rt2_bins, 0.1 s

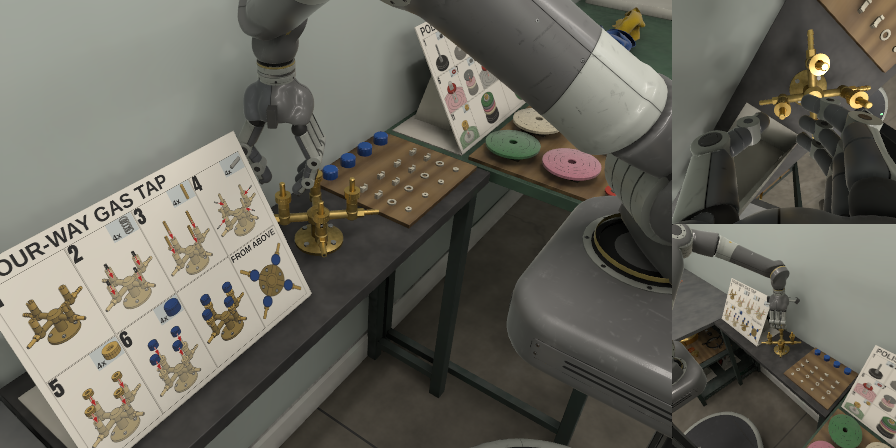R 631 24 156, 0 0 -100, -84 -54 0, 40, tips 0 -32 176, 30 31 178, 0 31 178, -30 30 178. Base. Camera 8 666 727, 49 -62 -61, -79 -62 0

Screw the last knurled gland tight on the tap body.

0 128 128 132 128 128 137 189 128 128 128 128 128 128 128 128 128 128 128 128 128 128 128
